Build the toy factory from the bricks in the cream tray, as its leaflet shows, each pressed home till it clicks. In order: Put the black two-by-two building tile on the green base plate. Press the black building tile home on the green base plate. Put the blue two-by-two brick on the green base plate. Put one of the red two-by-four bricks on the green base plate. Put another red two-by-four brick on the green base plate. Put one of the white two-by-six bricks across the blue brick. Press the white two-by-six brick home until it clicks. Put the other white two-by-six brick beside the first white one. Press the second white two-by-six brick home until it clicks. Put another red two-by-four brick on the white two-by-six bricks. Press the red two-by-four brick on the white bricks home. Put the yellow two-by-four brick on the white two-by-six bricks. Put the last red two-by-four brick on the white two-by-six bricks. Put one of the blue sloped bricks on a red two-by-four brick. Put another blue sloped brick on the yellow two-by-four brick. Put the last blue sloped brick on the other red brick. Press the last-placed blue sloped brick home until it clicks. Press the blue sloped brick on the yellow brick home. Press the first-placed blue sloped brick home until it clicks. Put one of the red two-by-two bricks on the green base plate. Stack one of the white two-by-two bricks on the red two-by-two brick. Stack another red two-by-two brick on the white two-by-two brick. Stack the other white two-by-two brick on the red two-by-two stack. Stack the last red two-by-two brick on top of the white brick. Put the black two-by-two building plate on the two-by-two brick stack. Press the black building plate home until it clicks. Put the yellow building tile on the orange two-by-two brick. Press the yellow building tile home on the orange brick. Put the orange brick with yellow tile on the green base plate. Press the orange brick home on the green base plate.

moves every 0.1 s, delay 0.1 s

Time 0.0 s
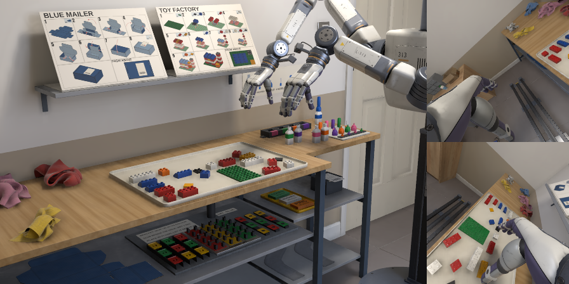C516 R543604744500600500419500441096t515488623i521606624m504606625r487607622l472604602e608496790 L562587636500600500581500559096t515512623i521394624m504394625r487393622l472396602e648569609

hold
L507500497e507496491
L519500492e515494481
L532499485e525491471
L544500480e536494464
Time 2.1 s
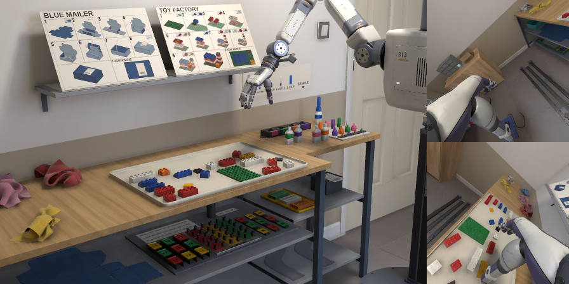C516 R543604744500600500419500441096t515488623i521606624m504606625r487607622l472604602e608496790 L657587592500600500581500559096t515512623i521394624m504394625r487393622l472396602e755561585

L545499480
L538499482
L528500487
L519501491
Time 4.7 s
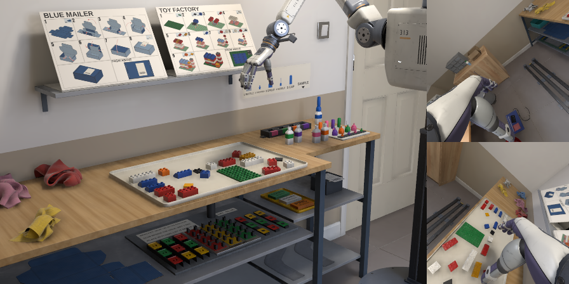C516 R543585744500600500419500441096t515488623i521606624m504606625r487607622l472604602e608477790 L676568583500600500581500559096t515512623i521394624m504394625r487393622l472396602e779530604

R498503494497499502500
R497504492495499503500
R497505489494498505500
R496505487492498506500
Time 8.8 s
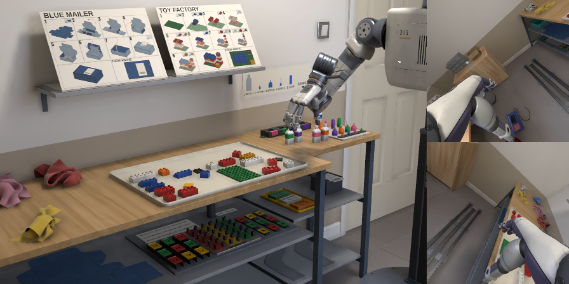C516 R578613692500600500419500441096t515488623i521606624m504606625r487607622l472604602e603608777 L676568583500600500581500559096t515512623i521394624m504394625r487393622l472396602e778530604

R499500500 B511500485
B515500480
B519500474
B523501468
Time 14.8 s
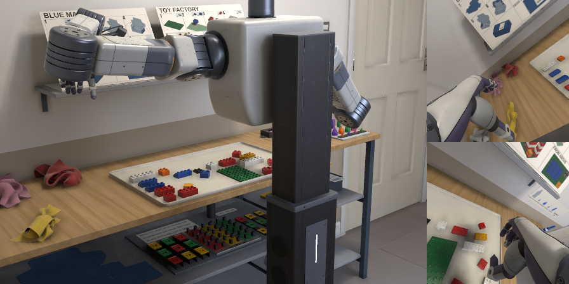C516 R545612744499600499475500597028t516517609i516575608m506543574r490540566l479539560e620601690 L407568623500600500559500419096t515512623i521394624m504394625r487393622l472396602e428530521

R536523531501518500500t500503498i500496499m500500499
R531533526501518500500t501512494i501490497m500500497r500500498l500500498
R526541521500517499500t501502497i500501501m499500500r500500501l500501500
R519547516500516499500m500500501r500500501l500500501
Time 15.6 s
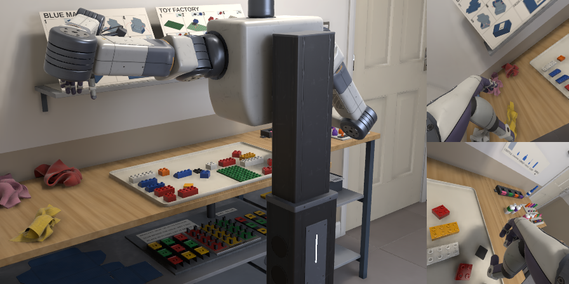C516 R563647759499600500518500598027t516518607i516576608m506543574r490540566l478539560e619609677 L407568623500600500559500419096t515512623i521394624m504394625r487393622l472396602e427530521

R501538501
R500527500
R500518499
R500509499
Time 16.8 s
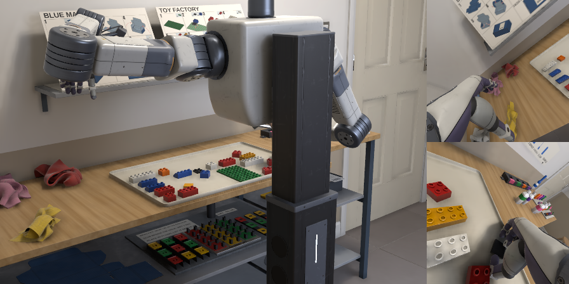C516 R562667760499600501519499598026t516518606i517574607m506543574r490540566l478539560e614613672 L407568623500600500559500419096t515512623i521394624m504394625r487393622l472396602e427530521

hold
Ri499502500
hold
Rt501505500i500496501
R503502501
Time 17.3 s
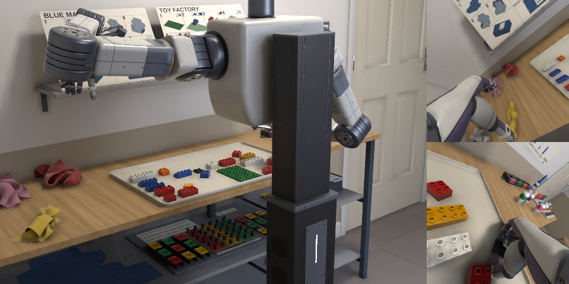C516 R562667760499600501519499598026t516518606i517575607m506543574r490540566l478539560e613613672 L407568623500600500559500419096t515512623i521394624m504394625r487393622l472396602e427530521

R503500501i500495500
Ri500495500
R501500499t500501500i501495500
Rt500502500i500495500
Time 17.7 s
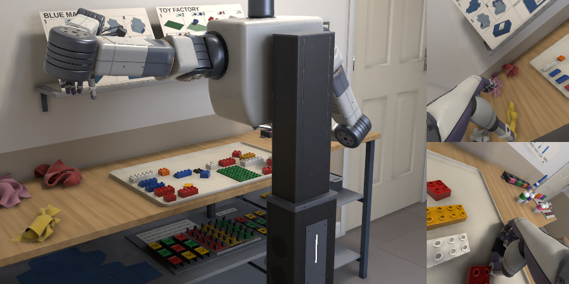C516 R563667760499600501519499598018t517523606i517568607m506543574r490540566l478539560e614613673 L407568623500600500559500419096t515512623i521394624m504394625r487393622l472396602e427530521

Rt500501500i500499500
Rt500501499i500499499m500500499r500500499
Rt500504498i501496498m500500497r500500497l501500497
Rt500505498i501494497
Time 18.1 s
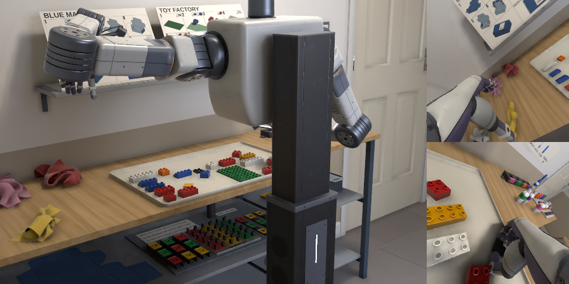C516 R563667760499600500519500598016t517524606i517567607m506544573r490540565l479539559e614613673 L407568623500600500559500419096t515512623i521394624m504394625r487393622l472396602e427530521

Ri501495498m500500497r500500497
Rt500506499i501493498m500500497r500500497l501500497
Rm500500497
Rm500500497r500500497
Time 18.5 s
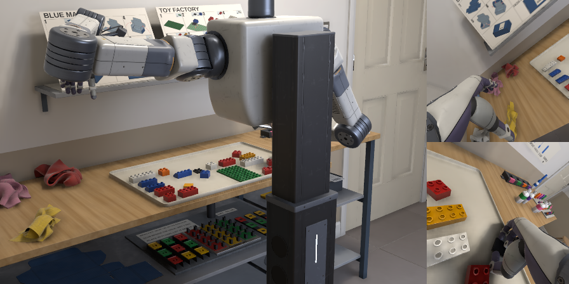C516 R563667760499600501519500598015t517525607i517567608m506544569r490540561l479539555e614613673 L407568623500600500559500419096t515512623i521394624m504394625r487393622l472396602e427530521

R500499500t501505498m500500497r500501497l500500498
R498490497500498500500e505496503
R494480492500496500500m500500497r500501498l500501498e509494503
R484477481500491500500
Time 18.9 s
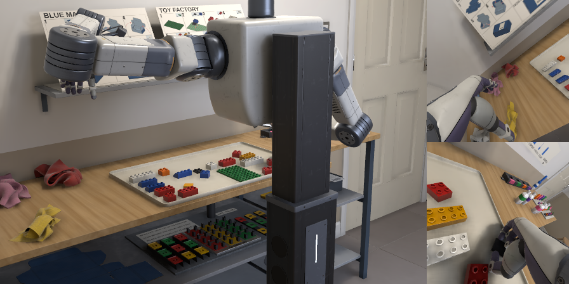C516 R562663759499600500516500599015t518525607i517567608m506544566r490541558l479540553e616612673 L407568623500600500559500419096t515512623i521394624m504394625r487393622l472396602e427530521

R475480470500485500500m500501498r500501498
R471487465500482500500
R471494465500481500500m500501499r499501499l500501499
R472498466500481500500
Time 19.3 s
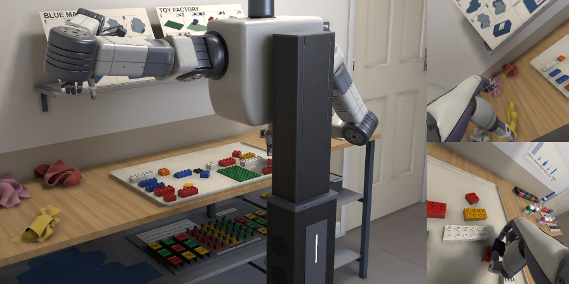C516 R550657745500600501492499600016t518525607i517567608m506545563r490542557l479541552e620610670 L407568623500600500559500419096t515512623i521394624m504394625r487393622l472396602e427530521

R473500467499481500500e507495499
R473500466499481500500t499505497r500502499e506495501
R472500466500481500500e503497501
R471501465500481500500
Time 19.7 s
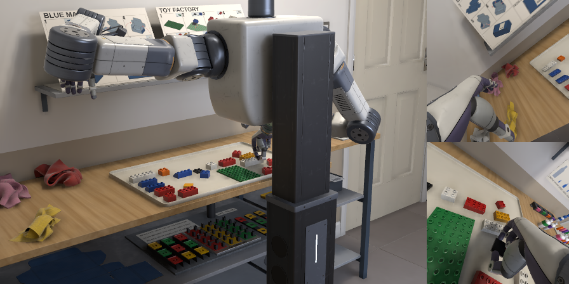C516 R538656731500600500465500594016t518525607i517567608m506545563r490543556l478541551e622609670 L407568623500600500559500419096t515512623i521394624m504394625r487393622l472396602e427530521

R471502466500482500500
R475507470499485501500
R480511476499489501500
R488513485500493500500
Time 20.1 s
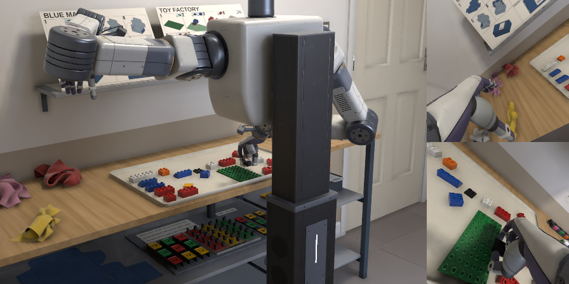C516 R527659718500600500445500583016t517525607i517567608m506545563r490543556l478541551e620610669 L407568623500600500559500419096t515512623i521394624m504394625r487393622l472396602e427530521

R495512494500497500500
R499508499
hold
hold
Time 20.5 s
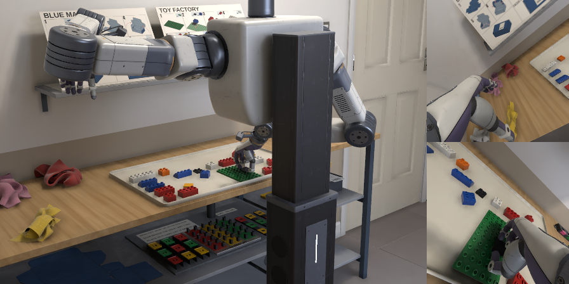C516 R526663716500600500443500582016t517525607i517567608m506545563r490543556l478541551e619611668 L407568623500600500559500419096t515512623i521394624m504394625r487393622l472396602e427530521

hold
R500501499496500502500
R500502498492501503500
R500502499494501503500
R500502500
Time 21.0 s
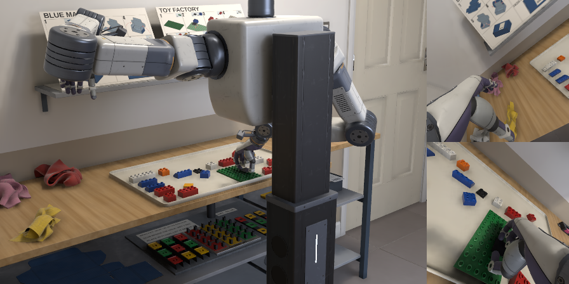C516 R526663715497600493443504582016t517525607i517567608m506545563r490543556l478541551e620611669 L407568623500600500559500419096t515512623i521394624m504394625r487393622l472396602e427530521

R500502499
R499501499
R499501499
R500500499
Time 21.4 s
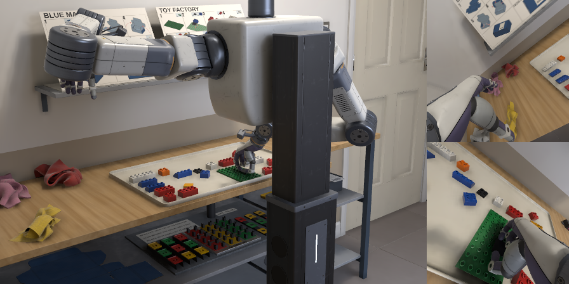C516 R526664715496600493443504582016t517525607i517567608m506545563r490543556l478541551e619611669 L407568623500600500559500419096t515512623i521394624m504394625r487393622l472396602e427530521

R502500499
R502500500
R501501501
hold
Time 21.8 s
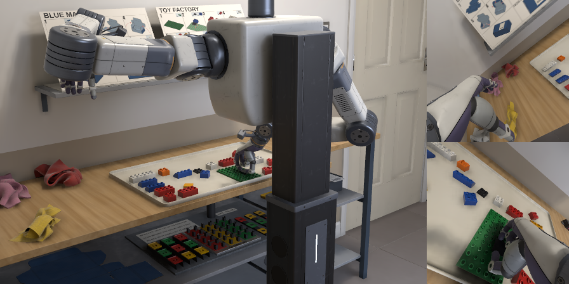C516 R526664715496600493443504582016t517525607i517567608m506545563r490543556l478541551e620610669 L407568623500600500559500419096t515512623i521394624m504394625r487393622l472396602e427530521

hold
hold
R499501500
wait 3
R500500500t500503499i501496499
Rt500501500i500499500
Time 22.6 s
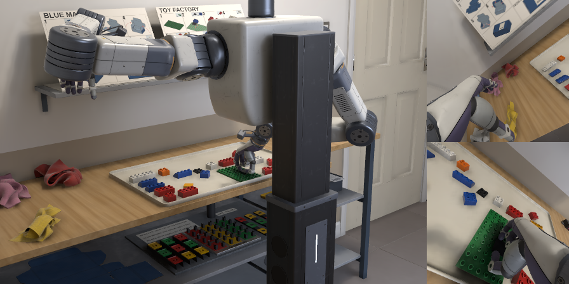C516 R526664715496600493443504582016t517525607i517567608m506545563r490543556l478541551e620611669 L407568623500600500559500419096t515512623i521394624m504394625r487393622l472396602e427530521

R500499500t500498500i500502500
R500497500t499495500i499505500
R500489500t497490501i498512499m500499503r500499502l500499502
R499481502502500500500t498486510i498519513m500499506r500496504l501497503
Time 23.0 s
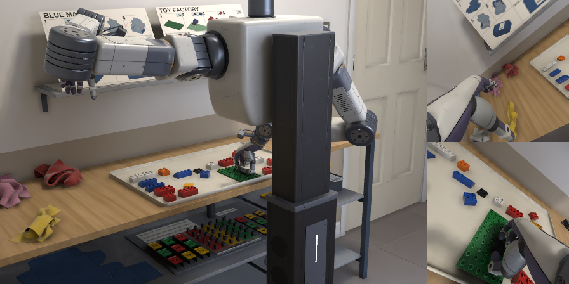C516 R526663715496600493443504582021t517521607i517571608m506545563r490543556l478541551e620610669 L407568623500600500559500419096t515512623i521394624m504394625r487393622l472396602e427530521

R495477508507500501500t499485516i499515517m500500506r500499505l500498505
R491479514511500503500t501487514m500500506r500499503
R489488517511500503500t502493507i500504505m500500505r500501504l501499503
R489496518509500502500t501498502l501500502
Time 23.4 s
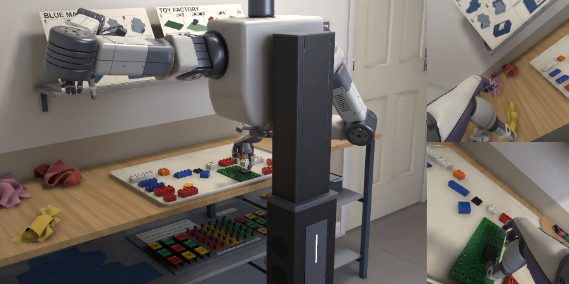C516 R523654720493600504443493582048t516503623i515589625m506544571r490541561l478539556e619611669 L407568623500600500559500419096t515512623i521394624m504394625r487393622l472396602e427530521

R491502514506500501500t499500500i500502500m500500502r500500503l501500502
R494504509503500501500
R498504504502500501500t499499500r500500502l500500501
R500504501r500500502l500500501
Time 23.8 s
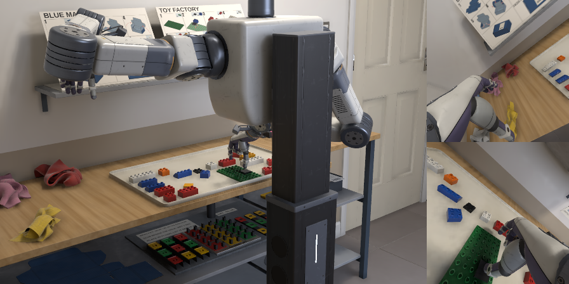C516 R520655725492599511443486581050t515503624i515591625m506544574r490541564l479539558e616613670 L407568623500600500559500419096t515512623i521394624m504394625r487393622l472396602e427530521

R500506500r500499501
R500507500r500499501e500500501
R500508500
R500511500
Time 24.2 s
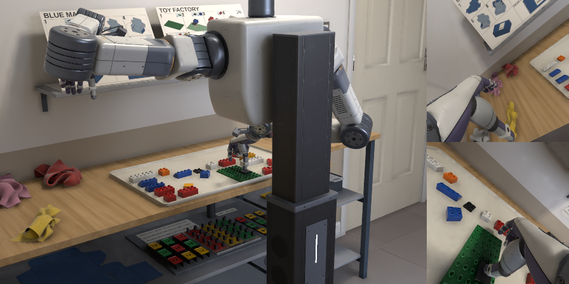C516 R520657725492599512444485581051t515502624i515592625m506544574r490540566l479538559e616613670 L407568623500600500559500419096t515512623i521394624m504394625r487393622l472396602e427530521

R501515500
R502519500
R502520500t502502501
R503521500t502503501
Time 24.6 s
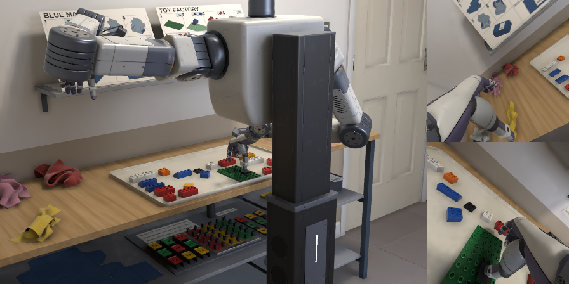C516 R519657725492599511443487581052t513500624i515592625m506544574r490540566l479538559e615613671 L407568622500600500559500419096t515512623i521394624m504394625r487393622l472396602e428530521

hold
R503519500t503504501
R503513500
R503507500t503503501
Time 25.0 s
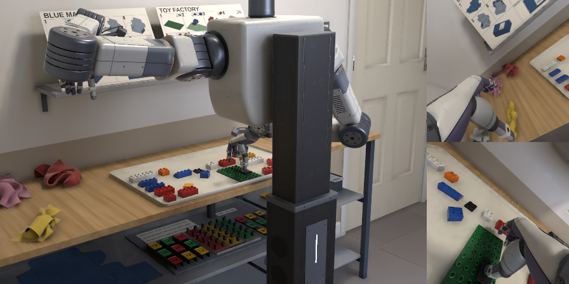C516 R520657725493599509443489581051t514502624i515592625m506544574r490540566l479538559e615613671 L407568622500600500559500419096t515512623i521394624m504394625r487393622l472396602e428530521

R502499501t503503501
R501493500t503502501
R500492500
Rt499499500
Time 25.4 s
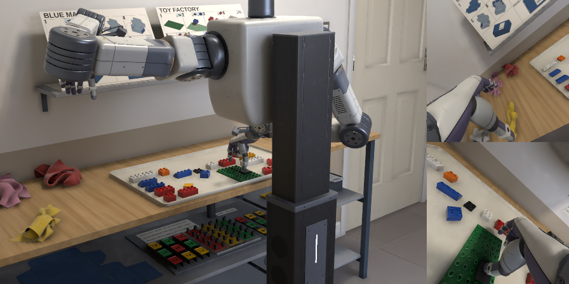C516 R520655725492599511443487581048t517504625i515592625m506544574r490540566l479538559e616613670 L407568623500600500559500419096t515512623i521394624m504394625r487393622l472396602e427530521

Rt498498499
hold
hold
R500501499
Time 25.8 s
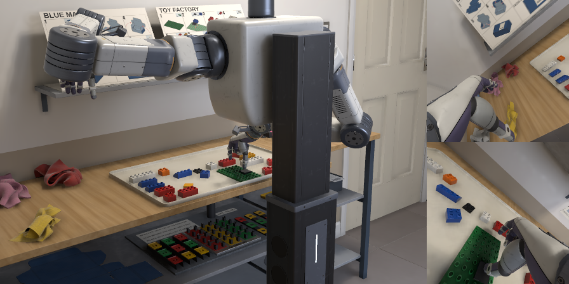C516 R520655725492599512444486581050t515503624i515592625m506544574r490540566l479538559e616613670 L407568623500600500559500419096t515512623i521394624m504394625r487393622l472396602e427530521

R501502498
R501504498
R500505499
R499504501
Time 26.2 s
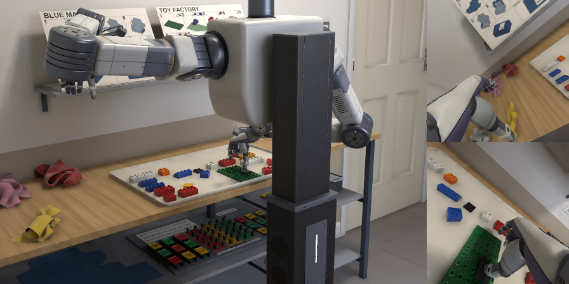C516 R520656725492599512444486581050t515502624i515592625m506544574r490540566l479538559e616613669 L407568623500600500559500419096t515512623i521394624m504394625r487393622l472396602e427530521

R499502503
hold
R499500500
R500500498
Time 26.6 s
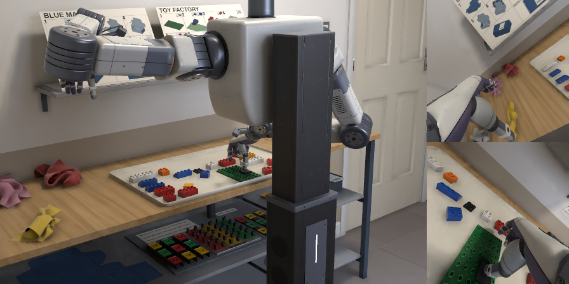C516 R520657725492599512444486581051t515502624i515592625m506544574r490540566l479538559e616613669 L407568623500600500559500419096t515512623i521394624m504394625r487393622l472396602e427530521

R501501498
R502501499
R502501501
R501501502
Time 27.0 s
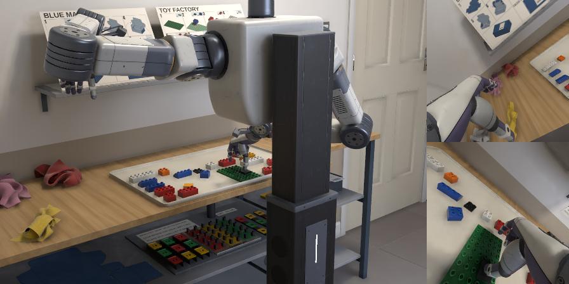C516 R520657725492599512444486581050t515503624i515592625m506544574r490540566l479538559e616613669 L407568623500600500559500419096t515512623i521394624m504394625r487393622l472396602e427530521

R500501502
Rt499500501
R499502500
R499506499
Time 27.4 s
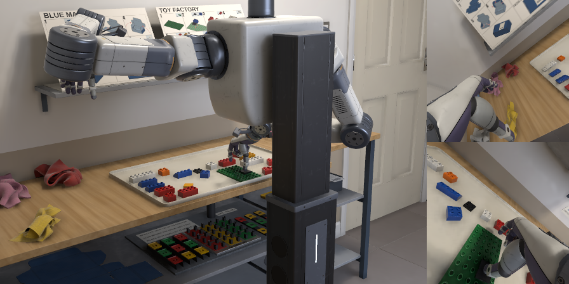C516 R520657725492599512444486581051t516502624i515592625m506544574r490540566l479538559e616613669 L407568623500600500559500419096t515512623i521394624m504394625r487393622l472396602e427530521

R500511499t499501500
R501515499
R501519500
R502520500
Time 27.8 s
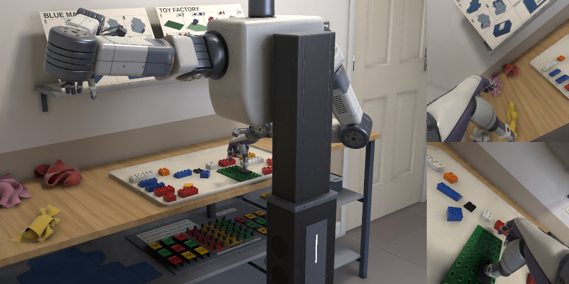C516 R520657725492599511443486581051t514501624i515592625m506544574r490540566l479538559e615613670 L407568622500600500559500419096t515512623i521394624m504394625r487393622l472396602e427530521

R502521500
Rt502502501
R503519500
R503514500t503503501
